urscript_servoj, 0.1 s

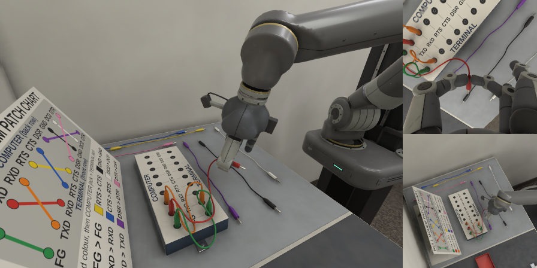R joints -76 41 -83 101 9 81 96, 575 101 920, 12 -19 -97, -67 -74 7, 3, tips 0 -15 158, 30 95 176, 0 11 160, -30 95 176. Torso joints 571. Base. Camera 766 480 1213, -26 -85 -46, -96 29 1
servoj([-1.3197, 0.7103, -1.4495, 1.7575, 0.1586, 1.4062, 1.6672])
rq_move(251)
set_thumb([0.000, -0.015, 0.158])
set_index([0.030, 0.095, 0.176])
set_middle([0.000, 0.011, 0.160])
set_ring([-0.030, 0.095, 0.176])
set_torso([0.571])
set_base([0.000, 0.000, 0.0000])

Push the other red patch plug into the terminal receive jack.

servoj([-1.3713, 0.8517, -1.5297, 1.7297, 0.1823, 1.3915, 1.8629])
rq_move(255)
set_thumb([0.000, -0.010, 0.154])
set_index([0.030, 0.096, 0.176])
set_middle([0.000, 0.002, 0.155])
set_base([0.000, 0.000, -0.0002])
